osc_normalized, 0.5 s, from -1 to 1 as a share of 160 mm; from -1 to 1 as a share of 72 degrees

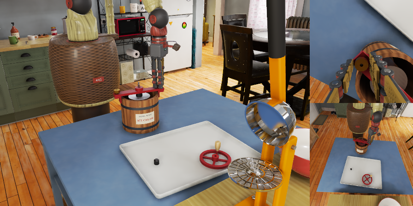R 526 174 1047, -1 -1 -100, 58 -81 0, 32. Base. Camera 1517 -452 1435, -79 48 -38, 53 85 -3

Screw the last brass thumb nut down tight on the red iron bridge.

[-0.003, -0.003, 0.003, 0.002, 0.011, 0.611, 0.51, 0.000, 0.000, 0.000]
